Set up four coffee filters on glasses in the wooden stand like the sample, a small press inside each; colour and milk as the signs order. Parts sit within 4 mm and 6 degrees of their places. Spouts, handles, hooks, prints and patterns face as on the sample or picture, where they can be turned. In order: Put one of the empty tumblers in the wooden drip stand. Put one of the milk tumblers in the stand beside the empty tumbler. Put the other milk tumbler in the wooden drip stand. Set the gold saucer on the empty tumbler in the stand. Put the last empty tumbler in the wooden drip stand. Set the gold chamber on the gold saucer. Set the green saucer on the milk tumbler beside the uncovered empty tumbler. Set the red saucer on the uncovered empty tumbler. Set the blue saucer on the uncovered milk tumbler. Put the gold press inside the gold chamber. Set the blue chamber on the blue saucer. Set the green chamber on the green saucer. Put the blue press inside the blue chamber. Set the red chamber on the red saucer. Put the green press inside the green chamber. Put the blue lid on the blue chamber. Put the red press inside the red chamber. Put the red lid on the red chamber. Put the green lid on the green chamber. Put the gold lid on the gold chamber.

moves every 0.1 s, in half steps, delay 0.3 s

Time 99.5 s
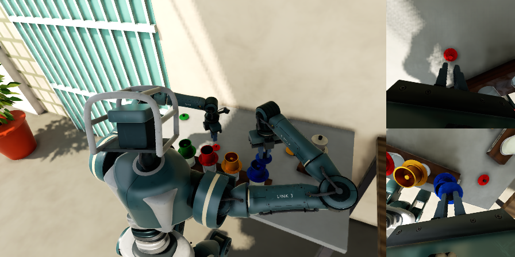C543 R545688401501600500599499512014e577651336 L501727469500600499532499405016e428652470

hold
hold
R502508500 L498508498502498498510
R502514500 L498516498
R500518500 L500524498
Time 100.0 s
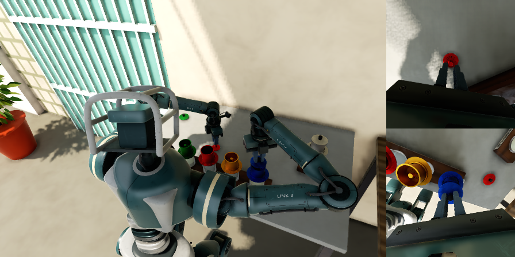C543 R541691400500600500599500511014e577652336 L502732469500600499531499405016e430657470

R500518502 L500526500
R500514502 L500524500
R500510500 L500516500
L500508500
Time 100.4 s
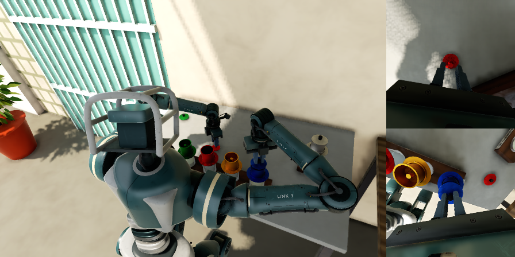C543 R542694400500600500599500511014e578653336 L502735469501600500532499405026e430658471

hold
hold
R500500500500500500514 L500500500500500500483
hold
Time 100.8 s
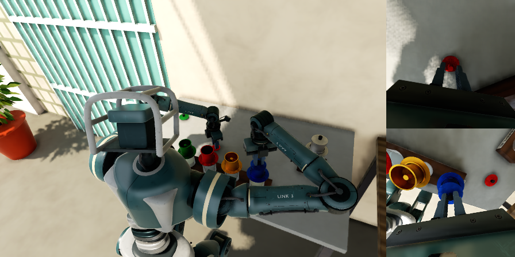C543 R542696400500600500599500511014e578654336 L502739469501600500532499405026e430660471

hold
hold
hold
hold
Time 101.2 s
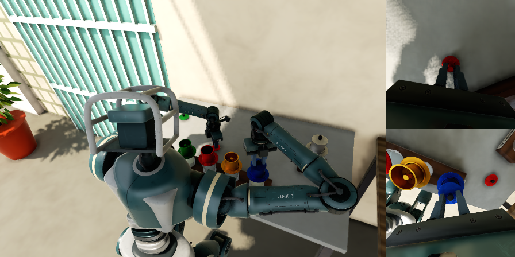C543 R542696400500600500599500511028e578654336 L502739469501600500532499405013e430660471

R500498500 L500498500500500500496
R500484500 L500484500
R504468499e498486498 L500468498
R516460497500498500500e497486492 L499444494
R532464495500496500500 L498424490500498500500
R557486490500494500500 L497410480
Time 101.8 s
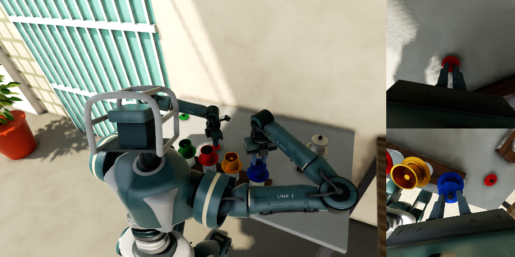C543 R542694400500600500599500511028e578653336 L502737469501600500532499405012e430660471

R579510486500492500500 L495406470500496500500e486442490
R591532484498490500500 L493406463500496500500e488442488
R592546482500490500500 L490408455500494500500e487444486
R591558484500490500500 L487412447498492502500e489448484
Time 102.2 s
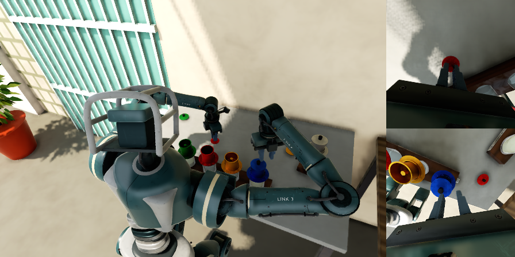C543 R550689399500600500599500515028e577653332 L501721466502600500533499406012e428652470

R587566485500490500500 L485418440498492502500e491448481
R581572486500490498500 L486424433500492500500
R575576487500492498500 L485432427500492500500
R567584488500492498500 L484444418498490500500
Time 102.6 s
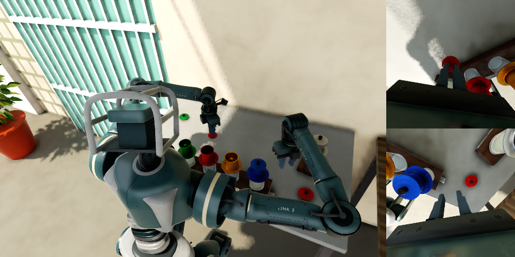C543 R567697396499600500598501521028e576662324 L499704458502600500537499407012e425640467

R561588491502492500500 L483460414498488500500
R550588493502494500500 L484484418500488500500
R539582493500496500500 L485504427500490500500
R526566496 L488516445
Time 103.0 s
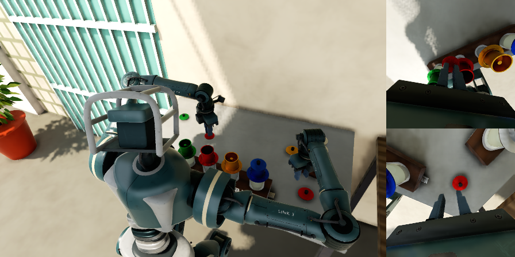C543 R584716392499600499596501528028e575666319 L495689440501600500543499410012e423630463

R514544500 L492518465498496500500
R506522501 L495512485
R502508500 L499506496
hold
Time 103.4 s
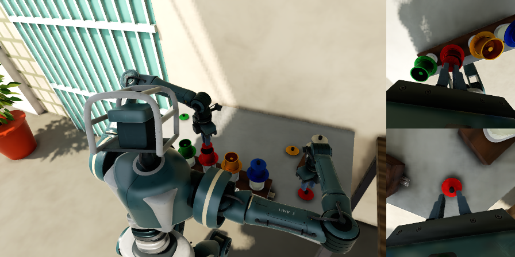C543 R592731391499600499595502530028e575668319 L492689427501600500549499413012e425625460

hold
L500500500
hold
R500504500502498500500 L500510500
R498516500 L500526500
R498526500 L500540498
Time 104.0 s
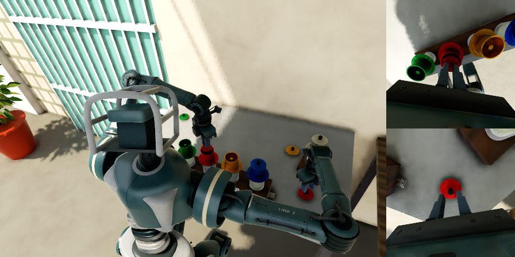C543 R592733391499600500595501530028e575668319 L492690425501600499550499413012e425626459

R498528502500500498500 L500548500
R500524500 L500544500
R500518500 L500532500
R500512500 L500518500
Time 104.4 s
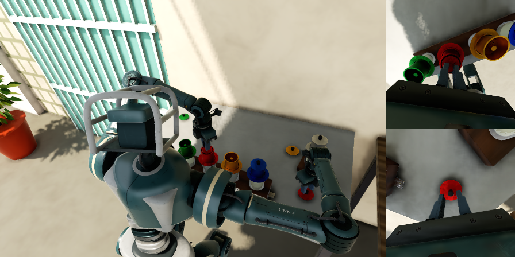C543 R592736391499600500595501531028e575668319 L492695425501600499550499413012e426627460

R500506500
hold
hold
hold
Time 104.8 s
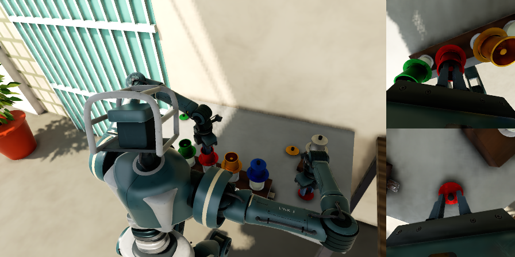C543 R592740391500600500595500531028e575668320 L492702425501600499550499413012e428630461

R500500500500500500481 L498502500500500502510
L498502500500500502504
L500500500500500500500
hold
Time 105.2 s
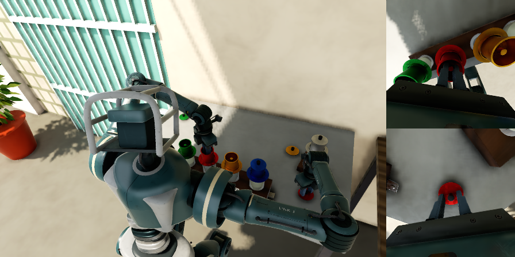C543 R592740391500600500595500531028e575668320 L492702425501600499550499413013e428630461

hold
hold
R500490500500500500494 L500490500
R500472500500500500504 L500472500e492482491
R497446505 L499456506
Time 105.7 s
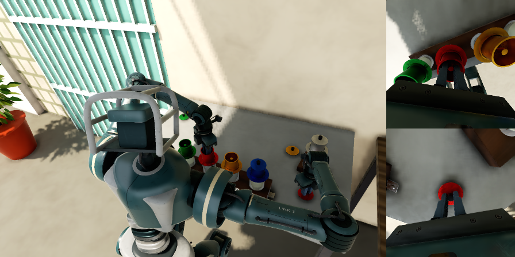C543 R592740391500600500595500531014e575668320 L492702425501600500550499413016e428630461

R487422508 L495450517
R477408518500502500500 L486458539500498498500
R462404529500504500500 L477478569502496498500
R452406537 L471500590504496497500
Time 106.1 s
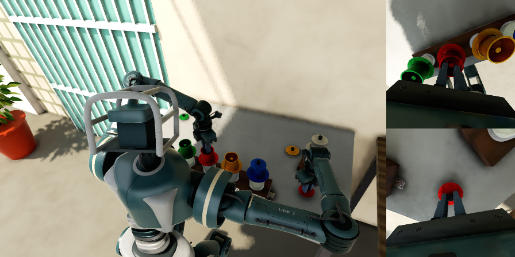C543 R591732392500600501595500531014e575668319 L492696426501600500550499413016e427628460

R442412543500504500500e511466539 L467518603504496497500e466512514
R433420544 L466528605501494496500e436530529
R427426545500504502500 L464532608503494493500
R419436547498506502500 L464536608503494495500
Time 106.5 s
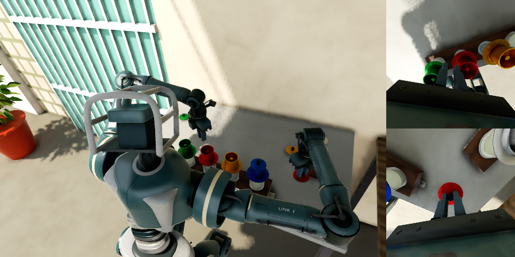C543 R583713398500600501596499529014e576666322 L487693441503600501552499414016e417628464

R415440549 L468538605504496497500
R411446546500506500500 L467540603504496497500
R406452545e495448564 L465542604503494495500
R401460540500506500500e489446565 L467542603503494495500
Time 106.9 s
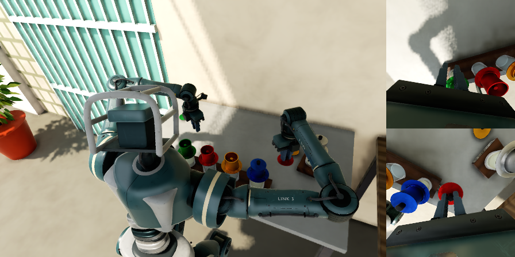C543 R567698408500600500597500526014e578657332 L480699464506600503555499417016e404635469

R399464538500506502500e485448566 L467544603503496495500
R396472534500506502500 L467546603504496497500
R394478531500506502500 L467544603504494497500
R391486525500506500500 L467544603503494495500
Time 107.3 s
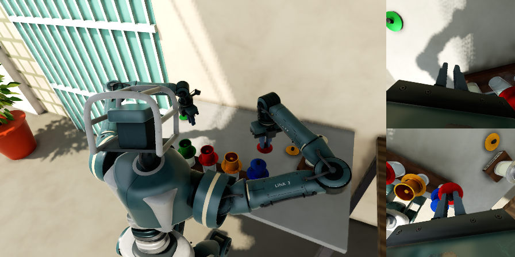C543 R548688417500600500598500522014e577647346 L474708485508600505558499419016e396643473

R388492522500506500500e464456571 L467546603503494495500
R387500518500506502500e457456570 L467546601504494497500
R389510513500506502500 L469544601504496497500
R394520508500506502500 L469542599505496495500
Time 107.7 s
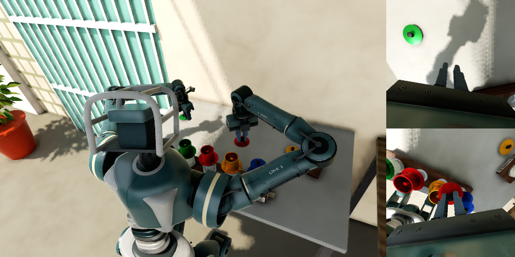C543 R525684423500600500598500518014e572637362 L467718507511599507561499421016e393650475

R401530503500506502500 L470540597505496495500
R419532502 L476530581504496497500
R443528500500502500500 L484518560502496498500
R467518500 L494510536
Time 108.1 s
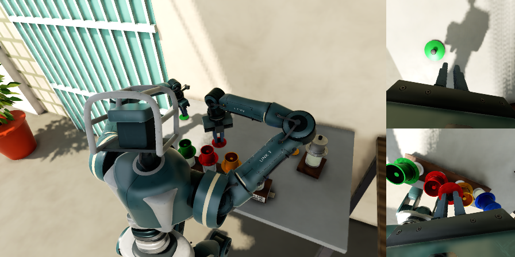C543 R505686425500600500599500514014e563629377 L461726526513599509563499423016e395659476

R486506498 L496504515
L501500504502500500500
hold
hold
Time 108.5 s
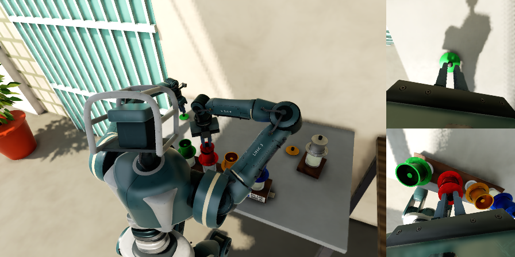C543 R492692425500600499599500512014e556627386 L456731539514598510565498424016e401665477

hold
hold
L502500500
hold
L502500500
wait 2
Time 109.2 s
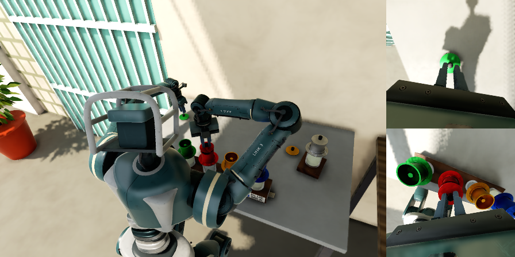C543 R492691425500600500599500512014e556627387 L457731540514598511566499424016e401665477

R500508502502502500500 L500508498500500500513
R501516504504502499500 L500516498
R500520502 L498526500
R500520500e498500502 L498530500
R500516500 L500528500
R500512500 L500520500
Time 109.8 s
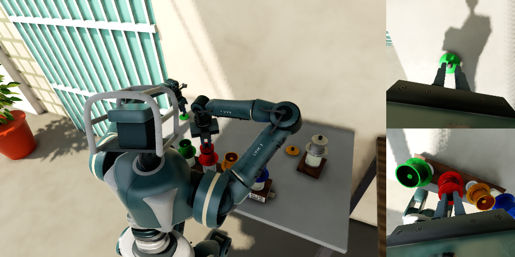C543 R492693426500600501599500511014e556628387 L457733539514598511566499424026e401665477

L500510500
hold
hold
R500502500500500500514 L500500500500500500481
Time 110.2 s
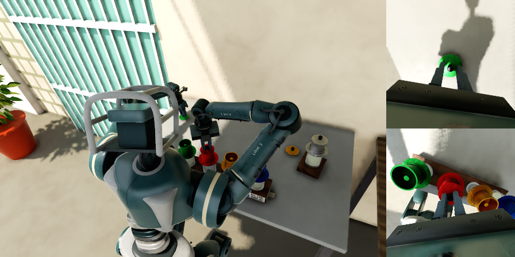C543 R492696426500600501599500511014e556628387 L457738539514598511566499425029e402668477

hold
hold
hold
R500496500 L500496500
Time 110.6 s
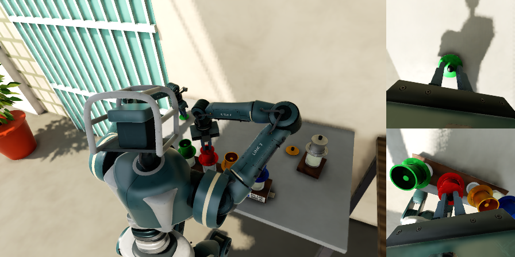C543 R492696426500600501599500511014e556628387 L457739539514598511566499425029e402668477

R500480500 L501484496
R502466502 L502468489500500500495
R521462506 L503450469
R545468512500498500500 L505438448500502500500e457450495
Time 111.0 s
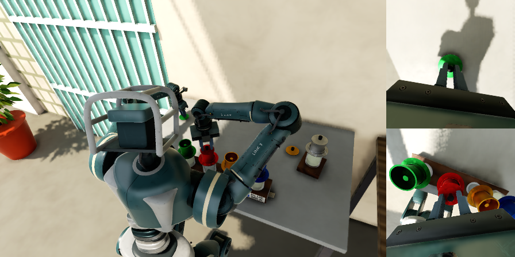C543 R492697426500600501599500511028e556628387 L457739539514598511566499424015e402668477

R574488520500496500500 L508430430500504500500e450442491
R596508524500494500500 L510430419498506500500
R606524528500494500500 L511434413498506500500
R608532528498494500500 L513436410498506500500
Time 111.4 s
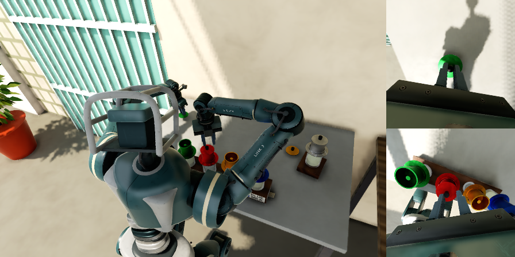C543 R496690427500600501599500511028e558628384 L457729533515598512565499424015e396661477

R606536528500494500500 L511438411
R606538528500494500500e527534471 L512440408498504500500
R604542528500494498500 L512442407498506500500
R602544529500494498500 L512444407500506500500
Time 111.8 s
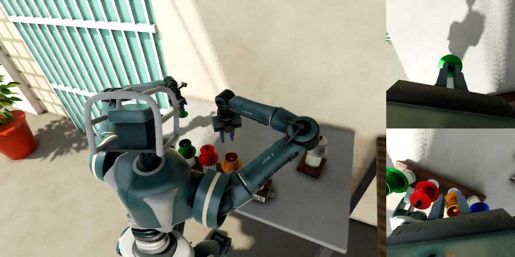C543 R514692432499600501599500515028e567636375 L459717518515598511562499422015e386651474

R602546527500494500500 L512448405500506500500
R602546527500494500500 L513450402498506500500e495464485
R602548527 L513454400498506500500e502462486
R601550529500494498500 L513458400498506500500e506464487
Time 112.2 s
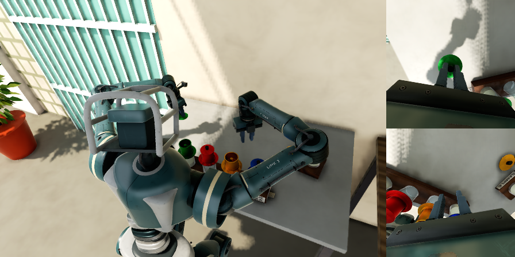C543 R539702438499600501598501520028e572644370 L461703497515598510559499419015e381644471

R600552527 L513464398498506500500
R600554527500494500500 L512468396498506500500
R598554528502494500500 L514476394498506500500
R594554528502494500500 L514484394498506500500
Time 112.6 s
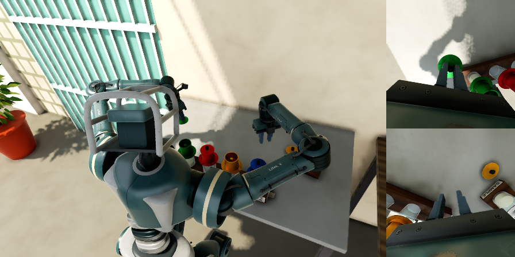C543 R560712443499600500597501524028e575650370 L464693476516598510556499417015e381637468

R590554527502494498500 L513496400500506500500
R582552526 L511506411500506500500e534470488
R562542520500496500500 L508512432
R541528515 L506514454498502500500
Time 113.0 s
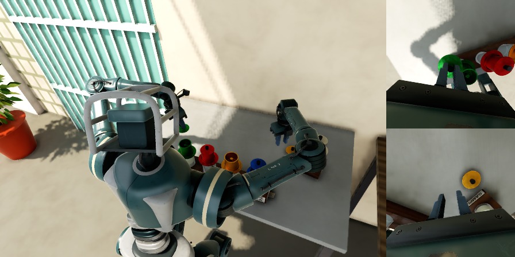C543 R579722448499600500596501527028e574657374 L466688457515598509553499415015e385631466

R520512509 L502508477
R505504505
hold
hold
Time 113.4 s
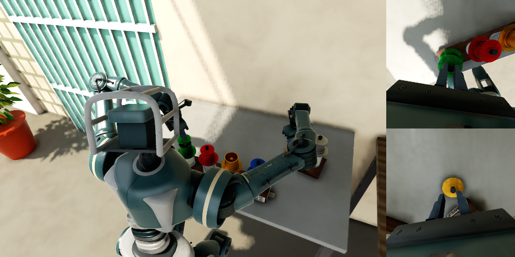C543 R595732452499600500595501530028e572664382 L468690439515598508550500413015e391626464

R500510500502500498500 L502508502
R500522500 L502516502500500498500
R500530500500498498500 L500518502
R498528502 L498518502
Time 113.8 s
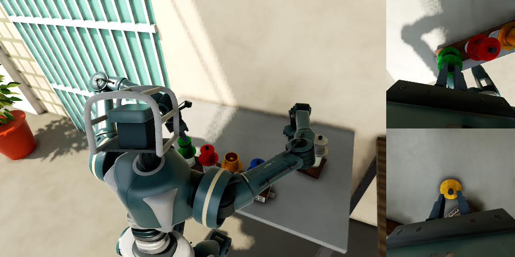C543 R596733453499600500595501530028e571665383 L468690438515598508550499413015e391626464

R498522500 L500514500
R500514500 L500512500
R500508500
L500502500
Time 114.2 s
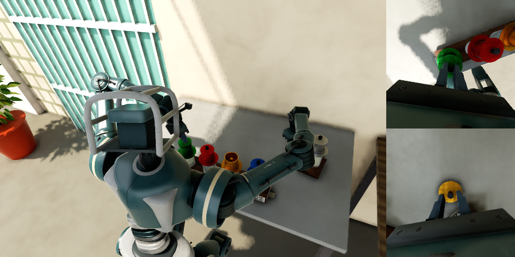C543 R596737453500600500595499531028e571667383 L468693439516598508550499413015e392627465

hold
hold
R502500500500500500481 L500502500500500500510
L500502500500500500509
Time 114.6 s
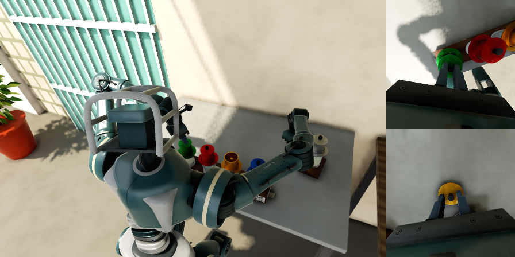C543 R596740453500600500595499531028e571668383 L468695439516598508550499413015e392628465

R500500500
hold
hold
hold
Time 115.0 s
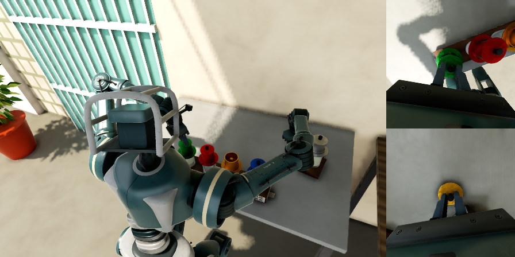C543 R596740453500600500595499531015e571668383 L468695439516598508550499413024e392628465

R500490498500500500494 L500496500
R495476497500502500504 L500488500
R483456493e507466483 L500476500
R465440484500502500500 L500466500
R447430473500504500500 L500462500
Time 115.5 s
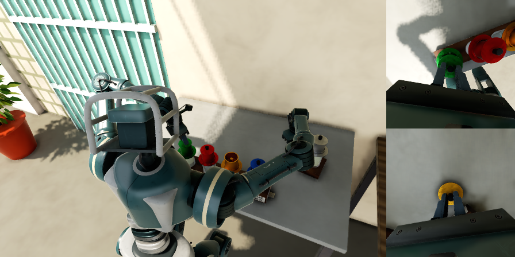C543 R596740453500600500595499531014e571667383 L468695439516598508550499413024e392628465

R437426464500506502500 L500460498
R431426463498506502500 L500466500
R424428462498506502500 L500474500
R422432461498506500500 L500484500
